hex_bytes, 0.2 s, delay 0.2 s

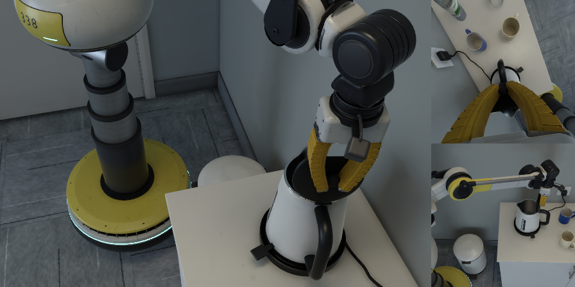R 184 573 448, 0 100 0, -100 0 -1, 15. Camera 856, 0 73 68, 100 0 0

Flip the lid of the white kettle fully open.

800800800800800800A53
